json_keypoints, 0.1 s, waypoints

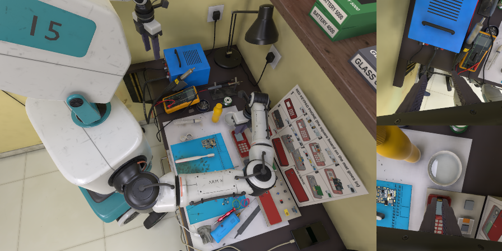R 544 -231 38, -3 1 -100, 90 -43 -3, 13. L 423 259 250, 0 0 -100, 0 -100 0, 60. Base. Camera 82 -364 898, 31 33 -89, 75 -66 2
{"right": {"points": [547.4, -232.9, 158.0, 528.9, -224.0, 38.6, 558.9, -238.3, 37.5]}, "left": {"points": [423.2, 258.5, 370.0, 423.3, 218.5, 250.0, 423.4, 298.6, 250.0]}, "base": [0.0, 0.0, 0.000]}

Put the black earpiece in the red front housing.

{"right": {"points": [546.5, -232.8, 152.0, 530.2, -224.7, 32.5, 557.4, -237.6, 31.7]}, "left": {"points": [422.4, 259.6, 370.4, 422.4, 219.4, 250.4, 422.5, 299.6, 250.3]}, "base": [0.3, -0.1, -0.001]}
